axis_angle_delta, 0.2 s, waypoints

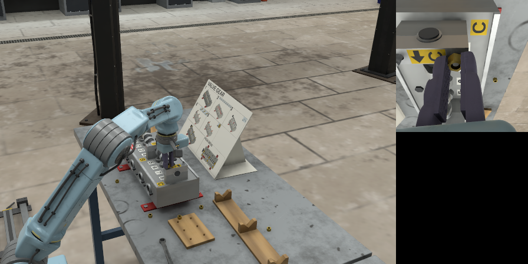R 545 192 184, -1 0 -100, -97 -23 1, 12. Base. Camera 83 -1005 922, 39 81 -43, 90 -43 1

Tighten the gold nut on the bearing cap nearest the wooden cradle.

position: 0.0 0.3 0.0; rotation: -0.03 0.00 -1.00 26.0; gripper: 0.0
base: 0.0 0.0 0.0
